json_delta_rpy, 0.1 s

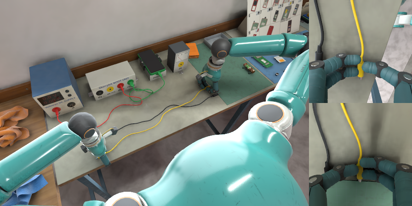R 393 -313 859, 1 1 -100, 100 2 1, 2, tips 0 -11 128, 12 7 130, -12 9 130. L 349 226 859, 0 -1 -100, -100 -4 0, 2, tips 0 11 128, 12 -7 129, -12 -9 130. Base. Camera 48 191 1531, 49 -31 -82, -53 -85 0

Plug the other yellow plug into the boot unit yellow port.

{"right": {"position": {"x": 0.0, "y": 0.1, "z": 4.2}, "rotation": {"roll": 0.0, "pitch": 0.0, "yaw": 3.6}, "grip": 0.00}, "left": {"position": {"x": 1.0, "y": 0.2, "z": 6.3}, "rotation": {"roll": 0.0, "pitch": 0.0, "yaw": -4.3}, "grip": 0.00}}
